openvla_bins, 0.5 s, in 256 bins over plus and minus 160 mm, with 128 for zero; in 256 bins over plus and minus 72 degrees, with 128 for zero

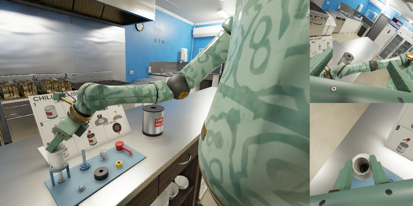R -320 131 469, -67 73 15, -9 -28 96, 34. L -254 -200 178, 30 -19 93, 91 -23 -34, 110. Base. Camera 422, 3 -96 -28

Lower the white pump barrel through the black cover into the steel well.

129 104 120 128 128 128 55 128 128 128 128 128 128 255 128 128 128
